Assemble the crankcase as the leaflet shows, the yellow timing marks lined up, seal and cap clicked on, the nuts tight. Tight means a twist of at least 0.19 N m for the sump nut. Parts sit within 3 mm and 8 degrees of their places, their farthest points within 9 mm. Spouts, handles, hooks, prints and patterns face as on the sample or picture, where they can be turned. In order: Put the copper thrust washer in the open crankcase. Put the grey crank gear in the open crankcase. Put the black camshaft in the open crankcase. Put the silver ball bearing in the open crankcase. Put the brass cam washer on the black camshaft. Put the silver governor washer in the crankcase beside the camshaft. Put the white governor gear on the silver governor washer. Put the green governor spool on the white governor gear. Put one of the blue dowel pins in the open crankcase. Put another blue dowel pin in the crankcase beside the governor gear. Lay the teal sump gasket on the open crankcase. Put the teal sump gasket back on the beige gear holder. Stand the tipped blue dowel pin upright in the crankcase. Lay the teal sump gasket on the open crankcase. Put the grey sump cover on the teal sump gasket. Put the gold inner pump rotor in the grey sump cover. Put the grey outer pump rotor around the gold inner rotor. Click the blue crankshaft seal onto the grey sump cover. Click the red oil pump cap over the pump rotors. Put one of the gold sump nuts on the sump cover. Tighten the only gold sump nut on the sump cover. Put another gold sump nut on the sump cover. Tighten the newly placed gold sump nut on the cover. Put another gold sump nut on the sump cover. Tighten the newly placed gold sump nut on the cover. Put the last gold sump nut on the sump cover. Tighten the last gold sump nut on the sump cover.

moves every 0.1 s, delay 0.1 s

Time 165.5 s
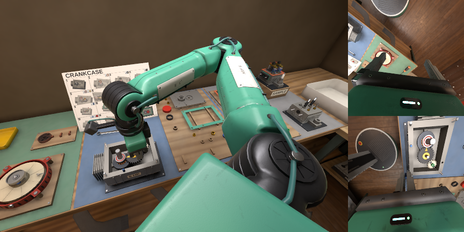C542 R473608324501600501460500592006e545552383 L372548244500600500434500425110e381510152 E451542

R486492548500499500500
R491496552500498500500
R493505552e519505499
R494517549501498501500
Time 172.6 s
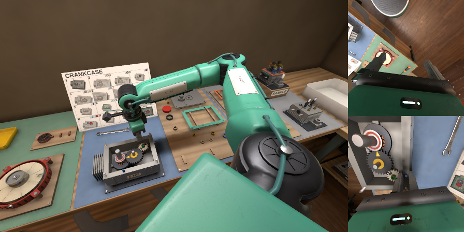C542 R464634362500600501455500589016e553564383 L372548244500600500434500425110e381510152 E451542

R500487499
R500486500
R501489500
R501494499
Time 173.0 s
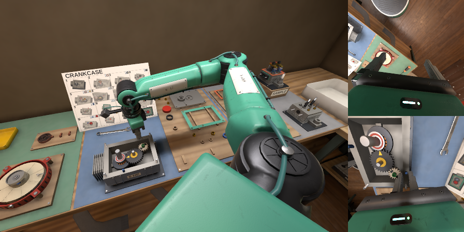C542 R464630362500600501455500589016e554563383 L372548244500600500434500425110e381510152 E451542

hold
hold
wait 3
R502499500
hold
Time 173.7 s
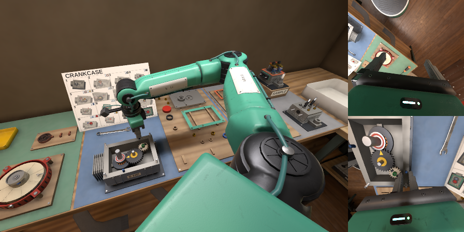C542 R464629362500600501455500589016e554563383 L372548244500600500434500425110e381510152 E451542

hold
hold
R500500499500500500484
hold
hold
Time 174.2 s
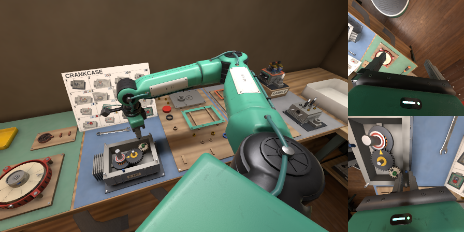C542 R464629362500600501455500589002e554563383 L372548244500600500434500425110e381510152 E451542

hold
R501501500
R501504500
R501507499
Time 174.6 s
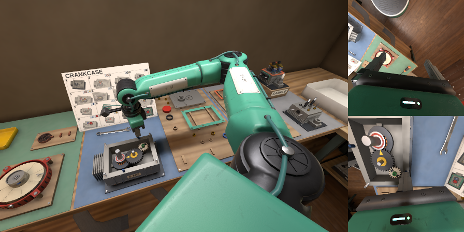C542 R464629362500600501455500589000e554563383 L372548244500600500434500425110e381510152 E451542

R501509499
R502511499
hold
R503505501
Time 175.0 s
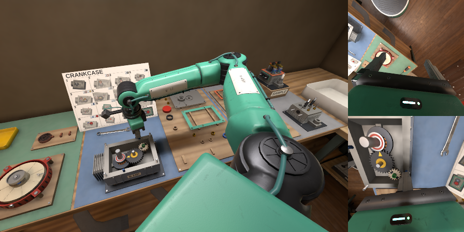C542 R464632362500600501455499589000e554564383 L372548244500600500434500425110e381510152 E451542

hold
hold
R505508502
R506511503e499500500
